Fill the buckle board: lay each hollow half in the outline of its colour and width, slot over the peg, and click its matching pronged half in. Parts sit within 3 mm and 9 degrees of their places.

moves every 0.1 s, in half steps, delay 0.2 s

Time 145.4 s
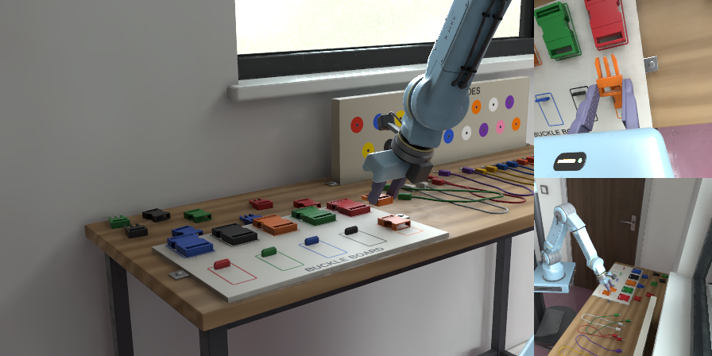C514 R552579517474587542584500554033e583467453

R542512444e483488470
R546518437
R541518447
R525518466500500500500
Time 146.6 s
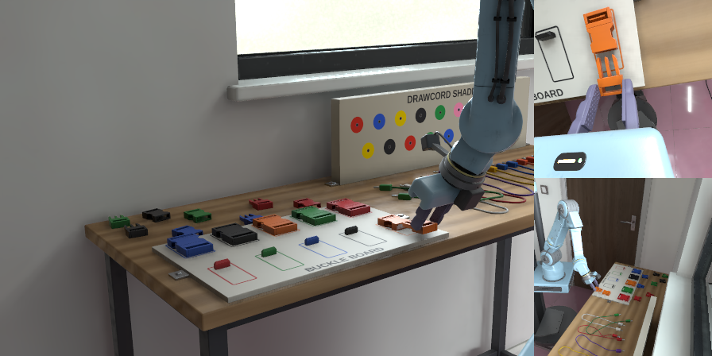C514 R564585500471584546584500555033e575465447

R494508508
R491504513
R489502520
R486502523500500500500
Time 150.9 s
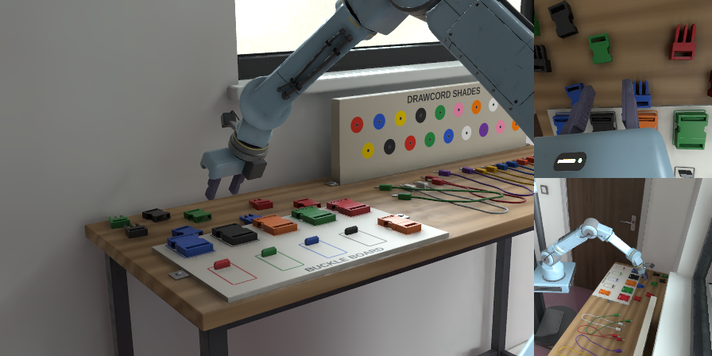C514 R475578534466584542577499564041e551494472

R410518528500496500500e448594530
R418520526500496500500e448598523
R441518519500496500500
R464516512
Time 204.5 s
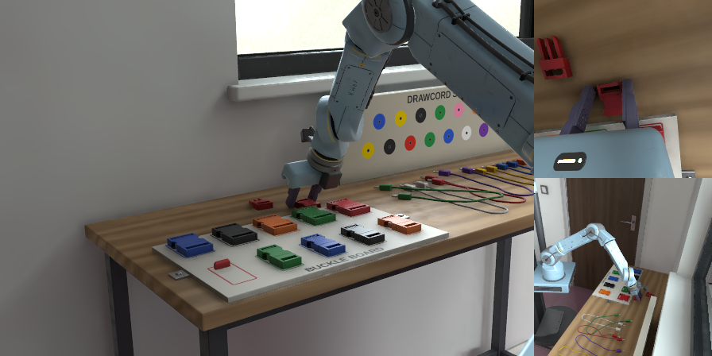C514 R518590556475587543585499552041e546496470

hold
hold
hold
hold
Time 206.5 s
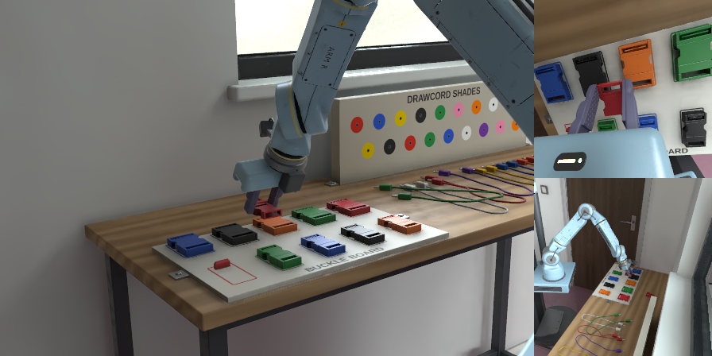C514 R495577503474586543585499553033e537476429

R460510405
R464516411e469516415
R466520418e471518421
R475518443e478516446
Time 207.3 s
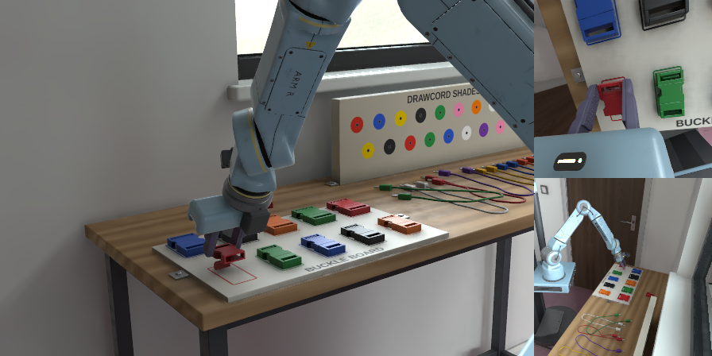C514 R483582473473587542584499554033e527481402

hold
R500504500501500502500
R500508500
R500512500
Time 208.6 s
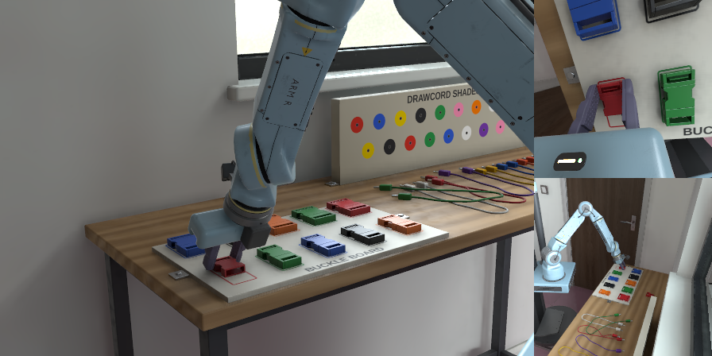C514 R483587473472586542584500555033e528480408

hold
hold
R500498500
R502484501
R505470509
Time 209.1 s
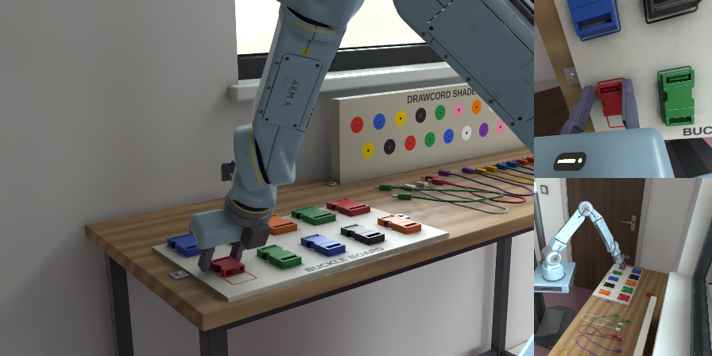C514 R483587473473586543584499555041e527481408

R509466539500502500500
R513468575
R518478599500504500500
R520486607
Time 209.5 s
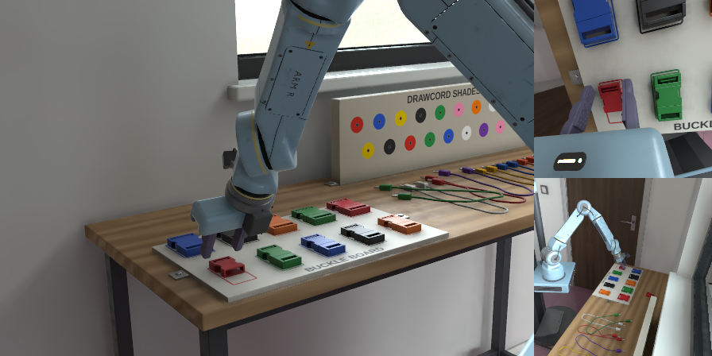C514 R484581479473586543584499554041e528480408

R519492609498504501500
R522494610500504500500
R522498610500504500500
R522500610500504500500
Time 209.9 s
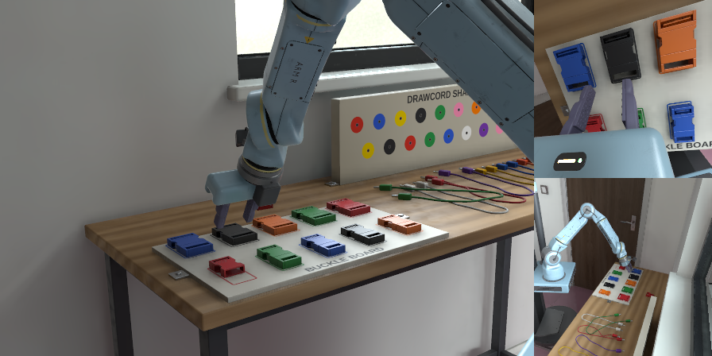C514 R489578502474586543586500552041e526484423

R520502611500504500500
R518504607500504500500
R521508608500504500500e504542580
R521510608
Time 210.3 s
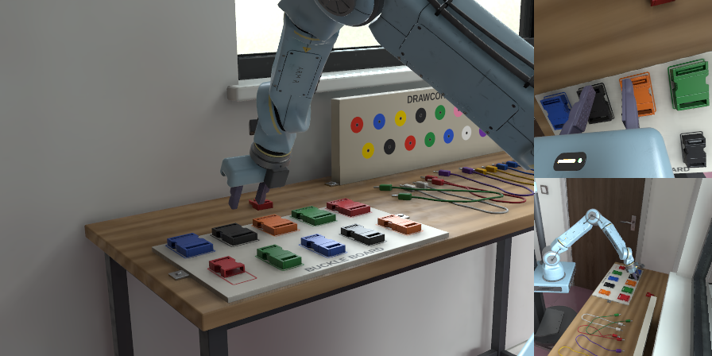C514 R493578526476587544587499549041e525492439

R519512603501504502500
R515516587
R510518564502502499500
R507516540502502499500
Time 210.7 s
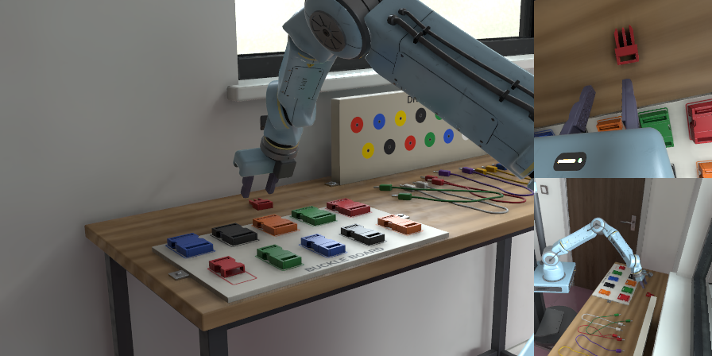C514 R498581548477587544588499547041e526503455

R501508516
hold
hold
hold
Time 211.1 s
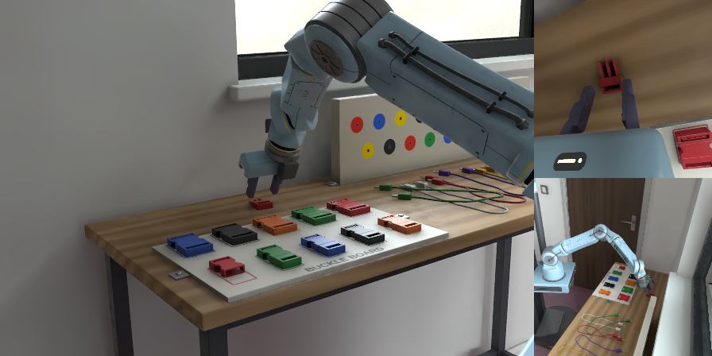C514 R499584556478587545589499546041e526507459

R499510498
R499520498
R500526500
R500524500
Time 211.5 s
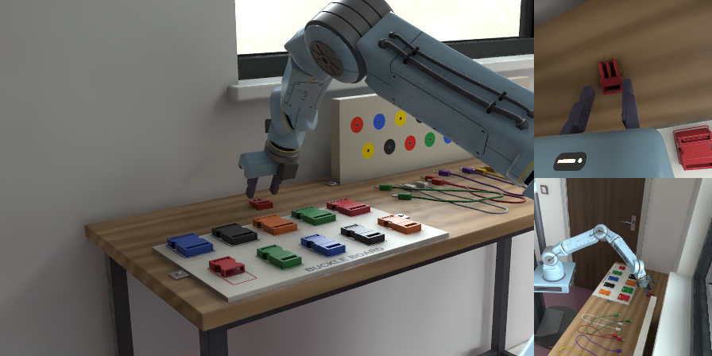C514 R499585555478587545589499546041e526507460

R499516498
R497508497
R498502499
hold
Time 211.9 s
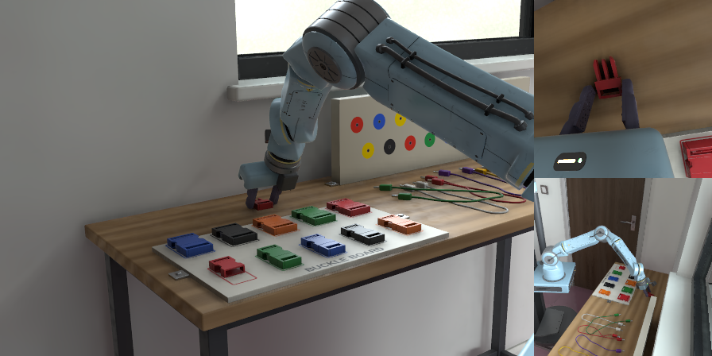C514 R498589555478587545589499546041e525509460

R500500500500500500482
hold
hold
hold
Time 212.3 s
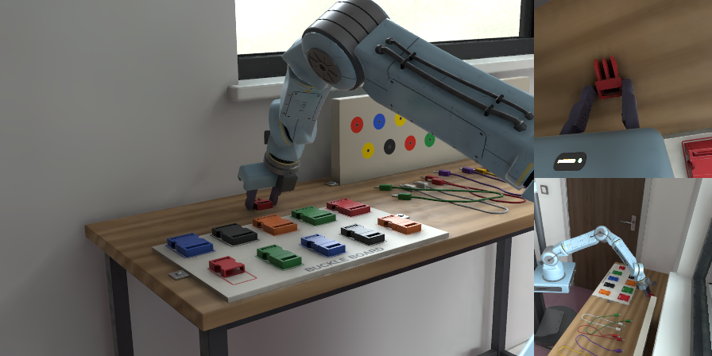C514 R498589555478587545589499546036e525509460

hold
hold
hold
hold
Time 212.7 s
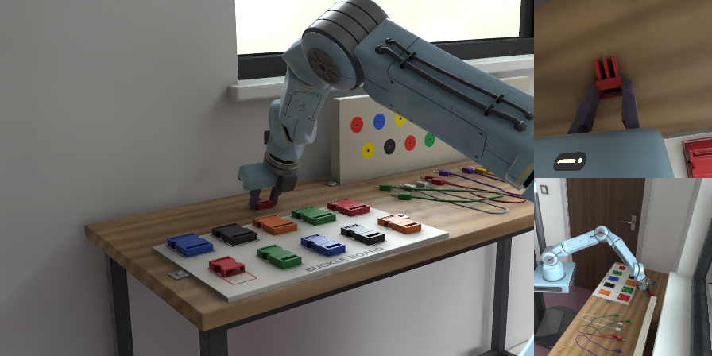C514 R498589555478587545589499546033e525509460

R500480500
R499460496
R499452467
R499458438500498500500
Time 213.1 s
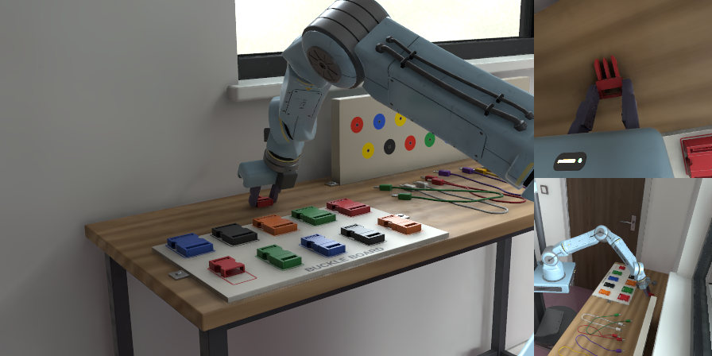C514 R498585555478587545589499546033e526507459

R498468413
R497482403498498501500
R495490397498496499500
R497492395
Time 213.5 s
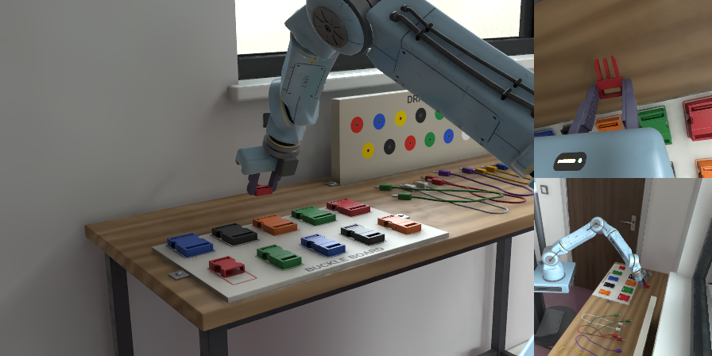C514 R498578538477586545588500547033e527494446

R496494393500498500500
R497496395500498500500
R497498397500496500500
R497500397
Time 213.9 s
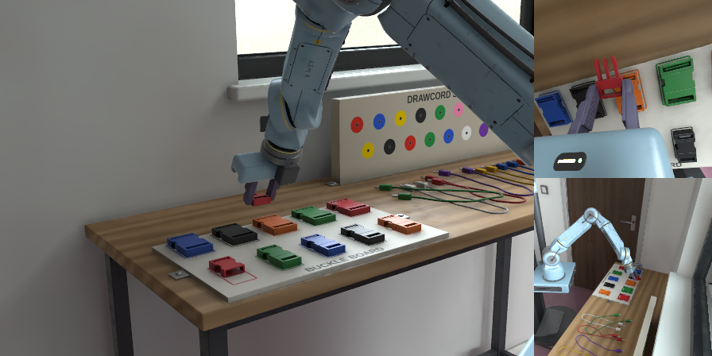C514 R497577515476586544587500549033e529483430

R497500397499498498500
R497502395499496498500
R497506395
R497506397498498501500
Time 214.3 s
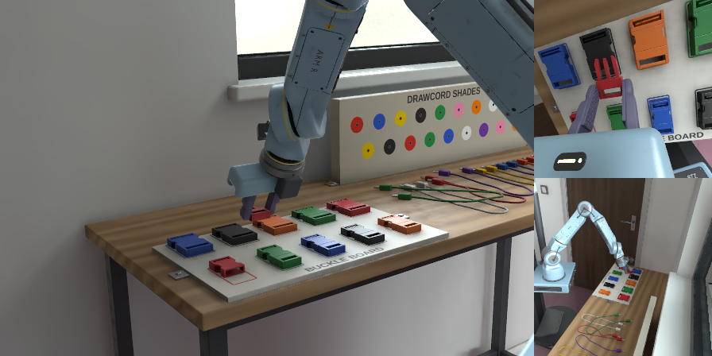C514 R496577492475586543586499551033e534476416

R495510397498496501500
R496512399500496500500
R496516406
R496520414500498500500
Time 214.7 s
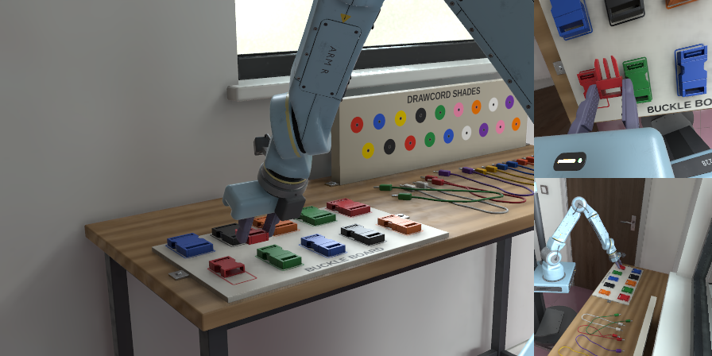C514 R495579470473587542585500553033e538472403

R499520440
R500516463500498500500
R499508484
hold
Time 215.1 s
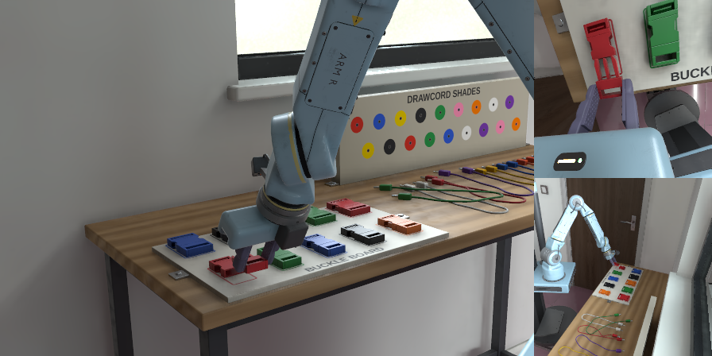C514 R495583456473586542584500554033e540471399

hold
hold
R499508502498500499500
R497516505
R495520506
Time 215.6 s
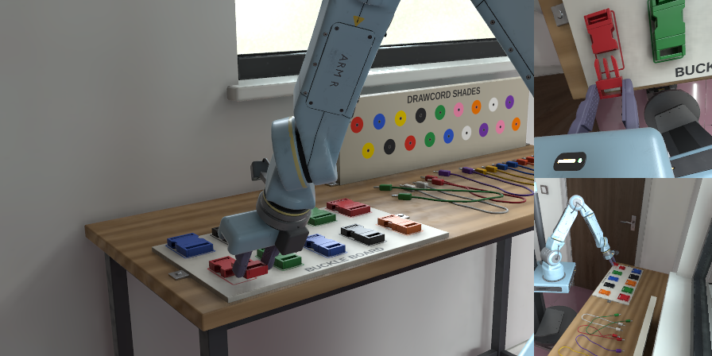C514 R495583455473586542584500555033e539471400

R497518505
R494512508
R491504513
R489500518
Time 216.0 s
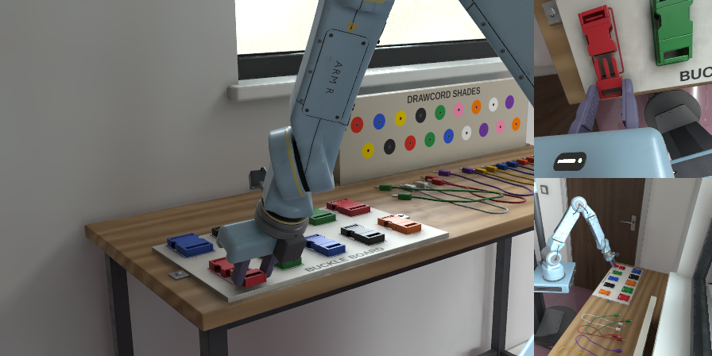C514 R494587456473587541584500554033e538472407

R486500523
R486500523
R487498518
R490500515
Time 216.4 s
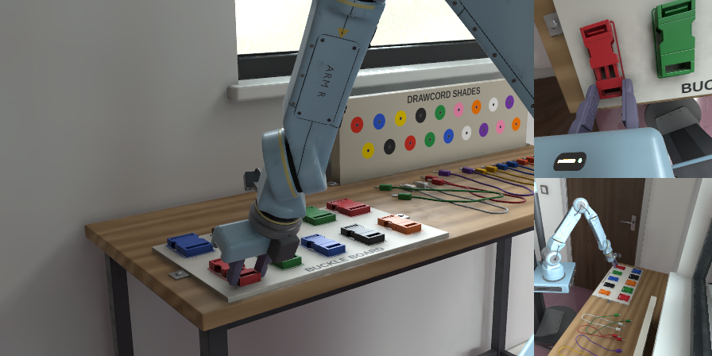C514 R491587460473587541584500555033e535474407

R493500510
R496500507
hold
R495500506
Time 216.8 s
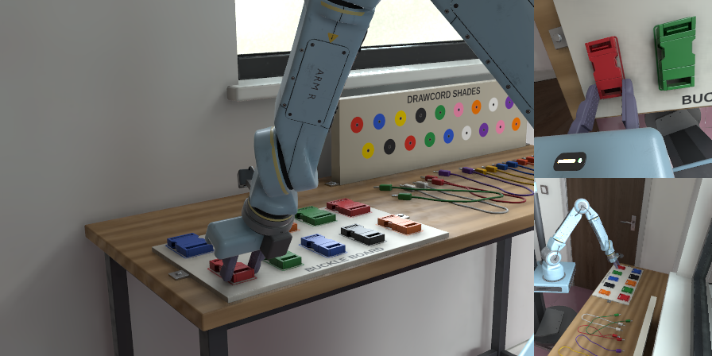C514 R490587462473587541584500555033e534475407

R495500506502500499500
hold
hold
R498500501
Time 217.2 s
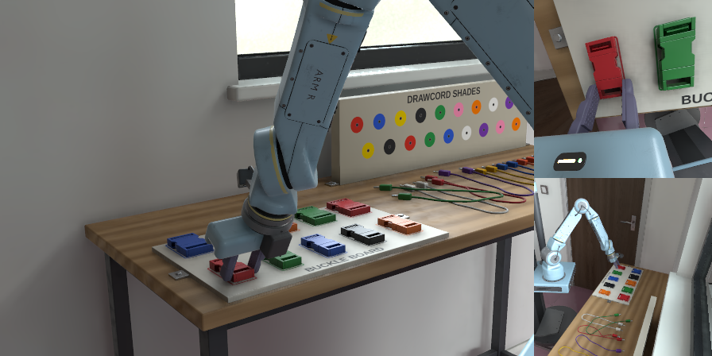C514 R490587462474587541584499555033e533476405

R503500497
R503500495
hold
hold
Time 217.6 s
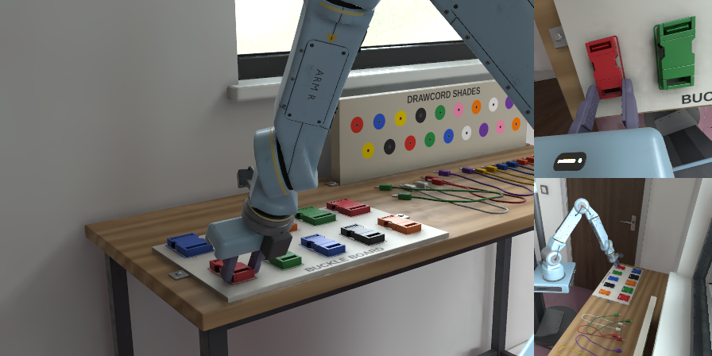C514 R490587462473587542584499555033e534475406

R507500490
R514498477
R520498469
R519498472
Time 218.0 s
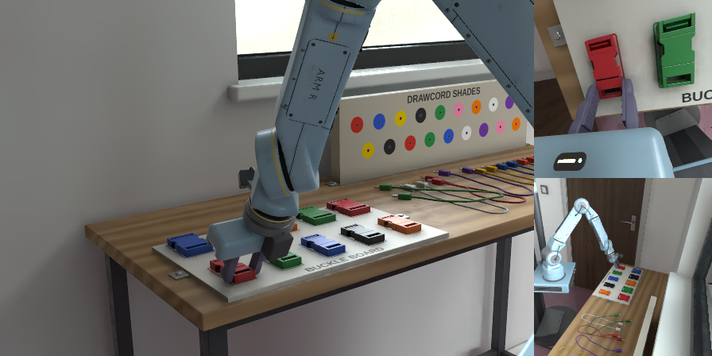C514 R491587461474587542584499555033e534475406

R515500479
R508498485
R502500499
R496504507
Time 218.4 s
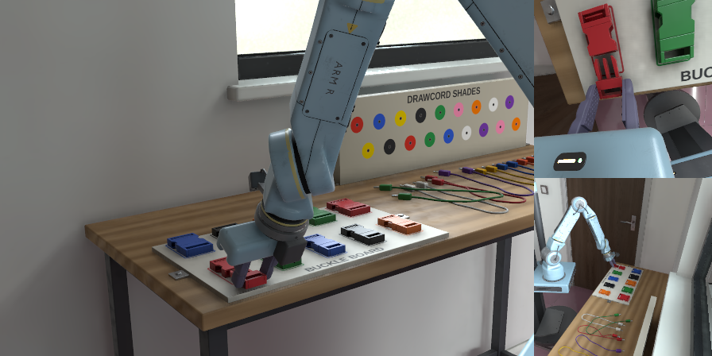C514 R494587455473587542584499555033e539472406

R493504510
R491502513
R489500518
R486500523
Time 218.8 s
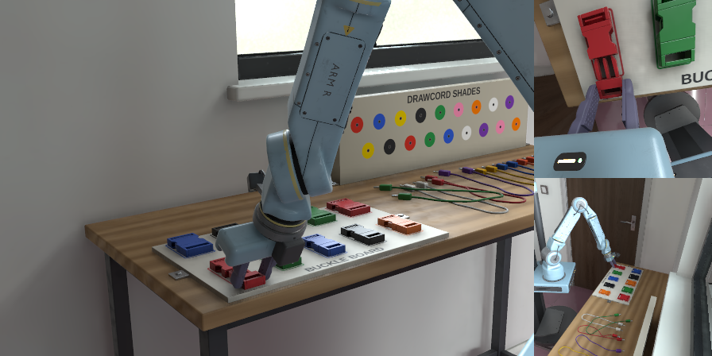C514 R493587457474587542584499555033e537473407

R485500521
R485498521
R490498515
R493500510
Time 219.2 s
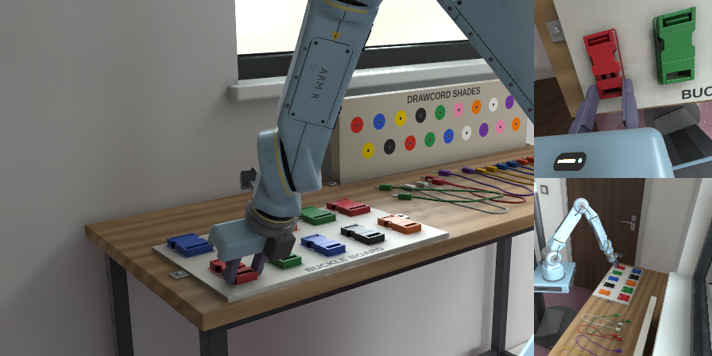C514 R490587462474587541584499555033e534475406

hold
hold
R493500510
R491500513
